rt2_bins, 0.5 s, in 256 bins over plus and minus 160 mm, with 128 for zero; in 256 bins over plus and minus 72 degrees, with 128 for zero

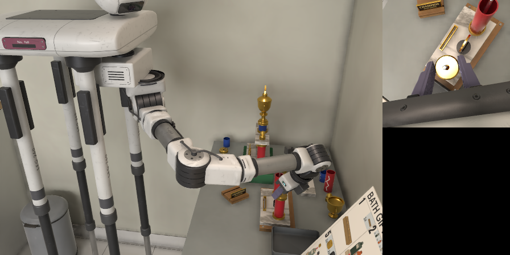R 706 -69 125, -37 37 -85, 70 72 0, 40. Base. Camera 625 -1096 856, -19 88 -44, 98 20 -3

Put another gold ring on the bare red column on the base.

0 128 128 133 128 128 128 137 128 128 128
